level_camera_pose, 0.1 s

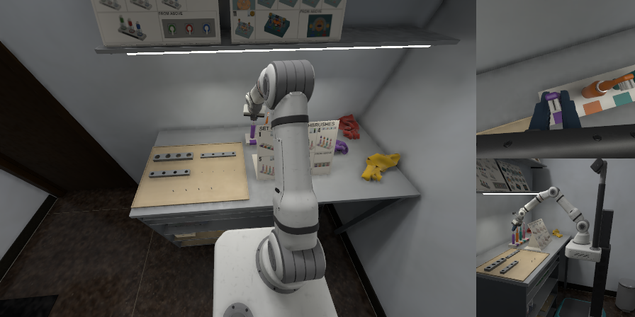R 93 572 775, 8 86 51, 99 -1 -14, 13. Base. Camera 759, 0 77 63, 100 0 0
R523643444508586551599499486013 B500500500

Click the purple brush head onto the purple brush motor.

R523645444508586551599499486000
